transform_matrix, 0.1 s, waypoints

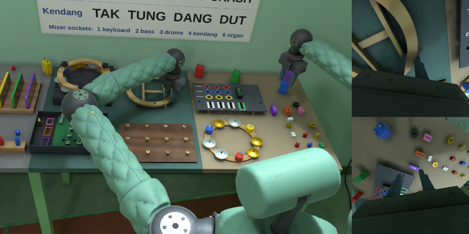R 964 -169 155, 0 1 -100, -71 -71 0, 44. L 899 325 23, 0 0 -100, -42 -91 0, 22. Base. Camera -487 271 1166, 74 1 -67, 10 -99 10
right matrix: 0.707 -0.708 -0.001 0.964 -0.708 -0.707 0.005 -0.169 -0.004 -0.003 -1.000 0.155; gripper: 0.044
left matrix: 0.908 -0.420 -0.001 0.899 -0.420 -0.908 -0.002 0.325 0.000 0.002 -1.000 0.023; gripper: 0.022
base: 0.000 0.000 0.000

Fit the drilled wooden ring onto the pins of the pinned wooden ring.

right matrix: 0.707 -0.708 0.000 0.964 -0.708 -0.707 0.005 -0.170 -0.004 -0.003 -1.000 0.156
left matrix: 0.911 -0.413 0.003 0.900 -0.413 -0.911 -0.004 0.326 0.004 0.002 -1.000 0.044; gripper: 0.000
